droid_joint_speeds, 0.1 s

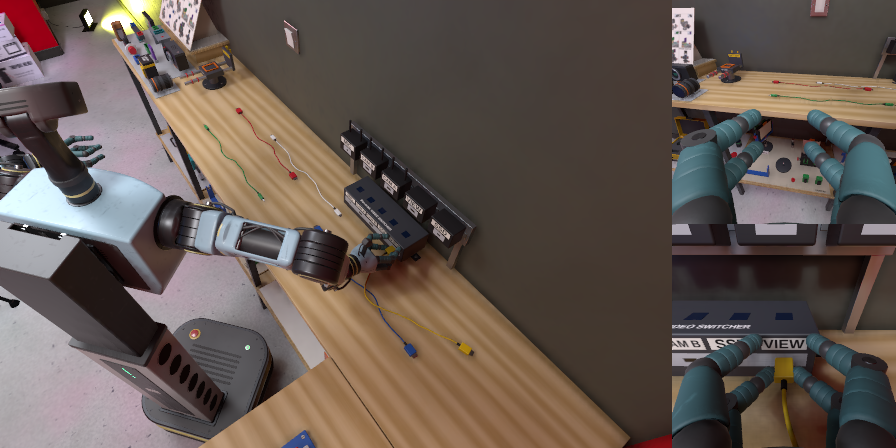R joints 34 107 -101 116 138 66 65, 321 -624 904, 74 -64 -22, -65 -76 1, 41, tips 19 -28 131, 19 29 131, -19 14 129, -19 -15 129. L joints 46 119 -88 126 44 36 120, 400 368 1015, 83 -52 -21, -53 -85 0, 43, tips 19 30 131, 19 -30 131, -19 -30 131, -19 29 131. Torso joints 702. Base. Camera -351 -633 1852, 60 15 -79, 24 -97 0

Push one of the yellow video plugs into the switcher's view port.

[-0.03, 0.05, -0.04, 0.12, -0.03, 0.09, 0.00, 0.64, 0.000, 0.000, 0.000, 0.000, 0.000, 0.000, 0.000, 0.247, 0.238, 0.000, -0.239, 0.242, 0.00, 0.00, -0.01, -0.01, 0.00, 0.01, 0.00, 0.61, 0.000, 0.000, 0.000, 0.000, 0.000, 0.000, 0.000, 0.000, 0.000, 0.000, 0.000, 0.000, 0.000, 0.000, 0.000, 0.00]
